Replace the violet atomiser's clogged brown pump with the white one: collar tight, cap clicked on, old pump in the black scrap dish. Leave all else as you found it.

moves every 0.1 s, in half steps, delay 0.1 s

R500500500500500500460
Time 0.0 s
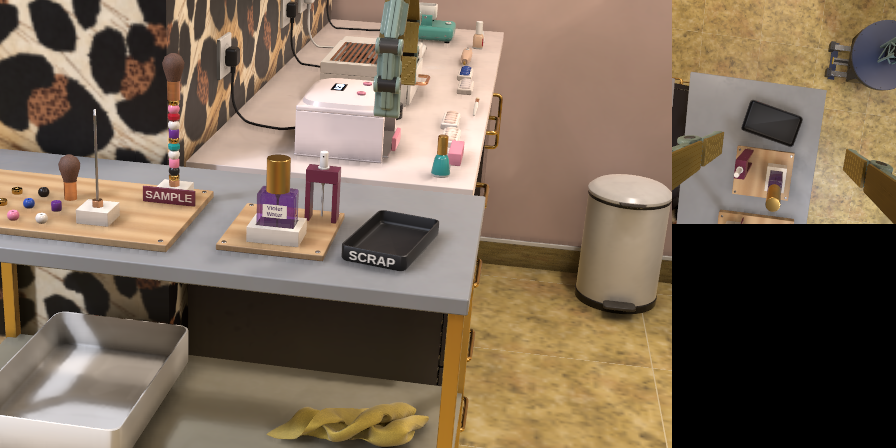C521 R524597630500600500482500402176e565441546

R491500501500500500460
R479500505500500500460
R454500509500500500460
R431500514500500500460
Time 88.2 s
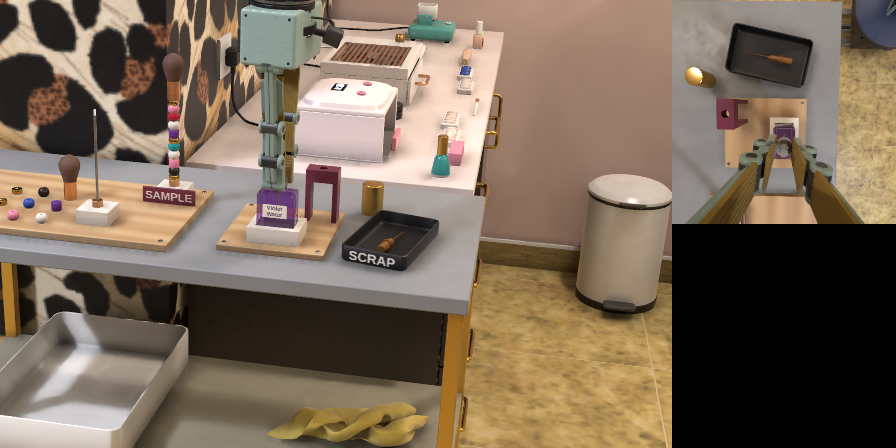C521 R484627639500600500463500407025e536473559

R500500500500582500500
R500500500500582500500
R500500500500584500500
R500500500500584500500
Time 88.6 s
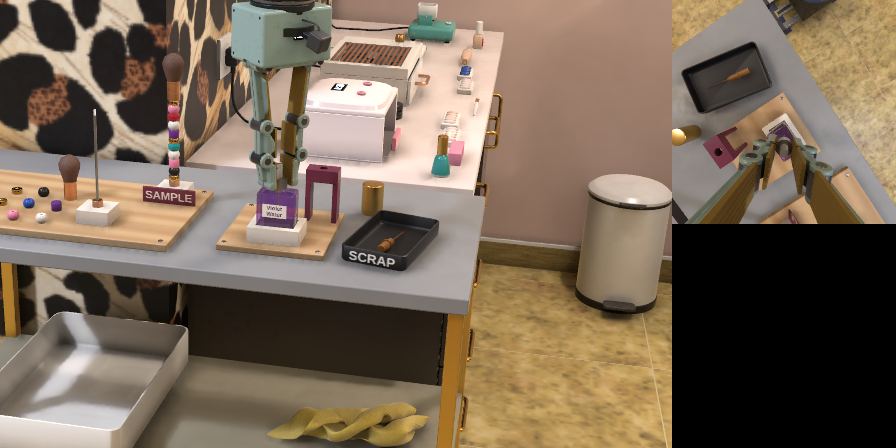C521 R484627639500600500417500444025e536473559

R500500500500584500500
R500500500499582502500
R500500500499582502500
R500500500500584500500
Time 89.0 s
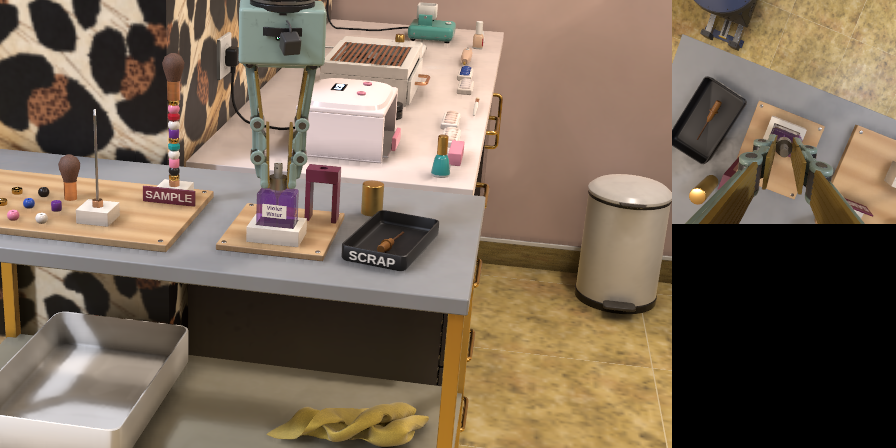C521 R484627639500600500400500508025e536473559

R498500499500584500500
R498500499500572500500
R500500500499550502500
R500500500499534502500
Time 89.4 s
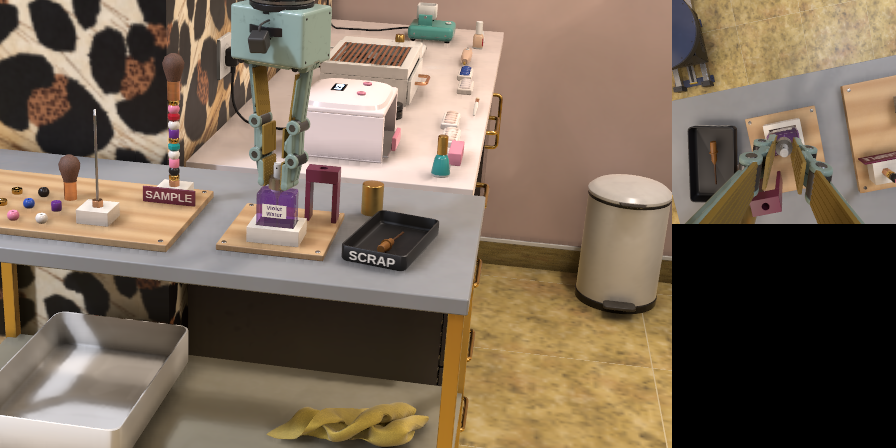C521 R484627639501600500417501556025e536473559

R500500500499528502500
R498500499500528500500
R498500499500528500500
R498500499500526500500
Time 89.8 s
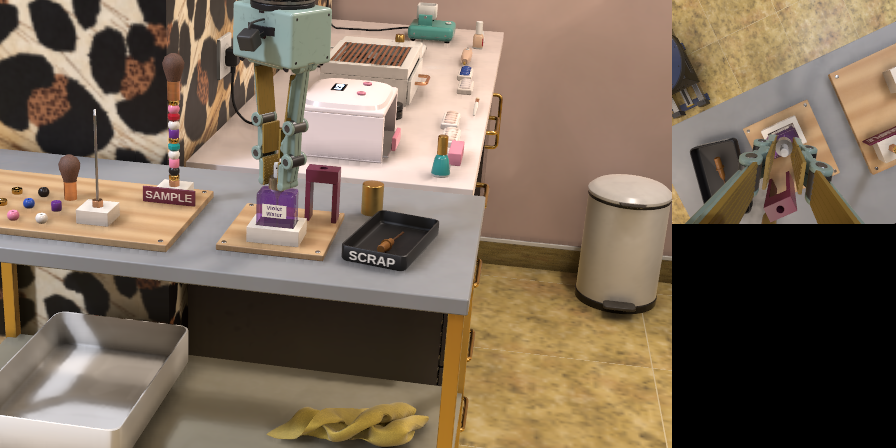C521 R484627639501600500430501572025e536473559

R500500500501532503500
R500500500499552502500
R500500500500572500500
R500500500500576500500
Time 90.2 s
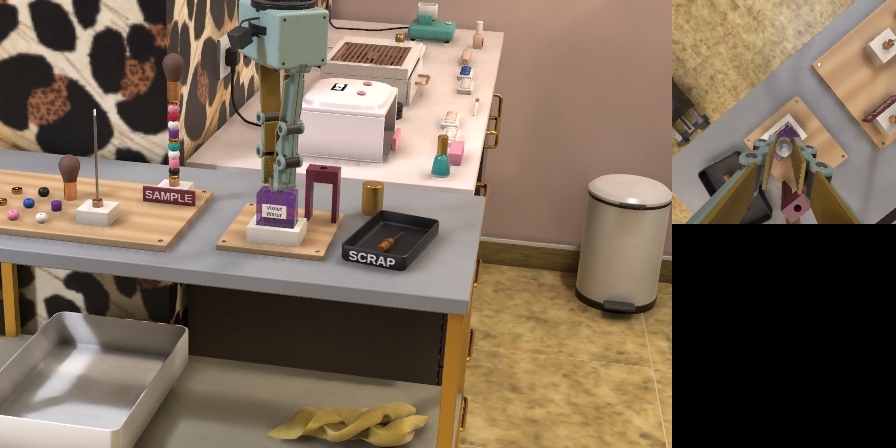C521 R484627639500600500460500592025e536473559

R500500500500570500500
R500500500500554500500
R498500499500536500500
R498500499502524501500
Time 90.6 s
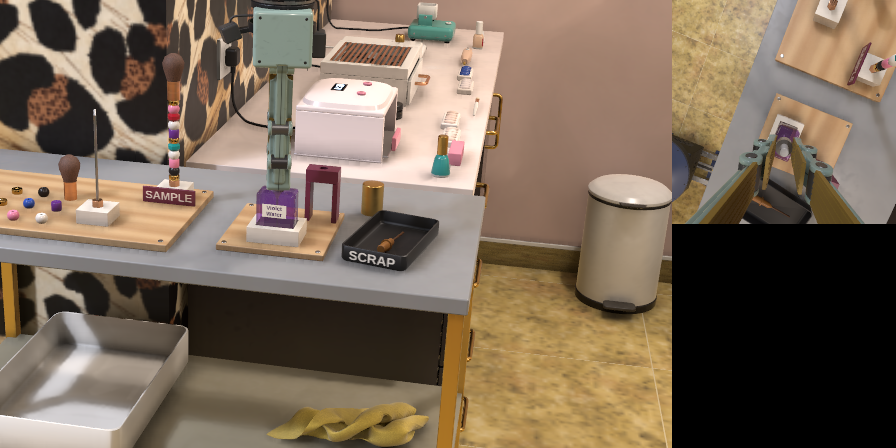C521 R484627639500600500498500600025e536473559

R500500500500492500500
hold
hold
hold
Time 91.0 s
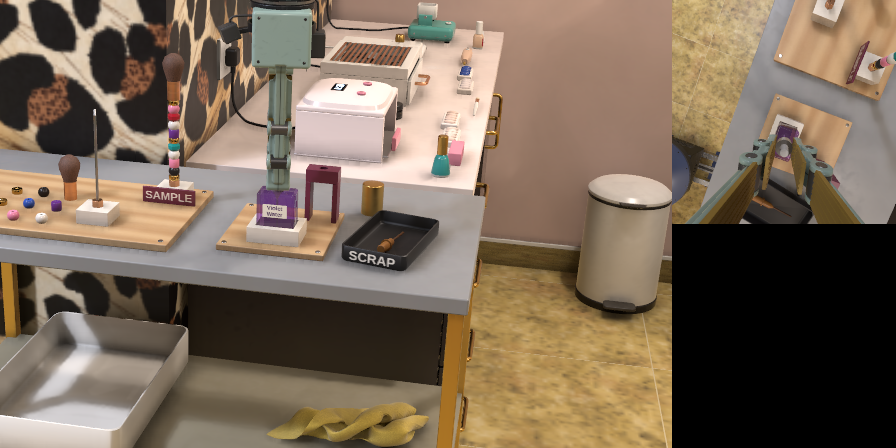C521 R484627639500600500495500600025e536473559

hold
R500500500500514500500
R500500500500530500500
R500500500500538500500
R500500500500538500500
